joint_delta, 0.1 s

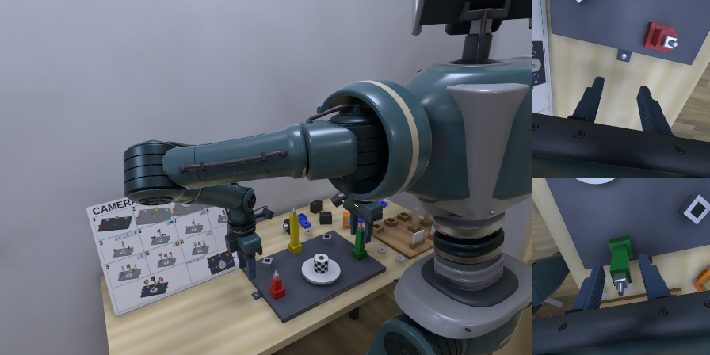R joints 78 20 -118 115 -115 66 13, 297 -51 97, 0 0 -100, 100 0 0, 44. L joints 85 66 -124 116 69 -57 -34, 340 308 102, 0 0 -100, -100 2 0, 44. Torso joints 478. Base. Camera -294 572 662, 81 -43 -40, -49 -87 -6

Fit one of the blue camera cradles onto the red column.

R504502503505504503501500 L506498505502508491502500 B500500500
